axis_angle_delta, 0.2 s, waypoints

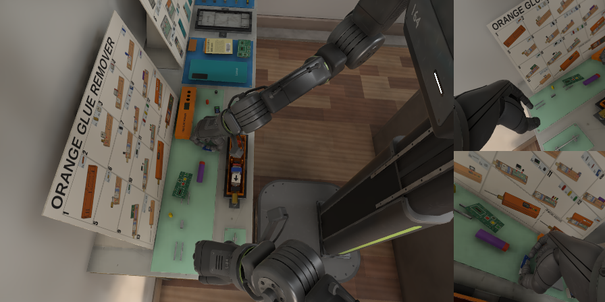R 427 -51 7, 1 5 -100, 97 -23 0, 7, tips 15 25 90, 15 53 91, 5 37 63, -8 34 56, -18 33 50. L 382 221 128, 1 -21 -98, -100 0 -1, 9, tips 12 -24 105, 13 -55 105, 6 -36 62, -8 -34 55, -18 -32 50. Base. Camera 369 298 687, 1 -45 -89, -100 -6 2

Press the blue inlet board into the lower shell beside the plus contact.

right gripper: 0.1; thumb: -0.1 0.4 0.0; index: 0.0 -0.4 0.0; middle: 0.0 0.0 0.0; ring: -0.1 0.0 0.0; little: 0.0 0.0 0.0
left position: 0.0 0.0 0.0; gripper: 1.0; thumb: 0.0 0.0 0.0; index: 0.0 0.1 0.0; middle: 0.0 0.0 0.0; ring: 0.0 0.0 0.0; little: 0.0 0.0 0.0
base: 0.0 0.0 0.0
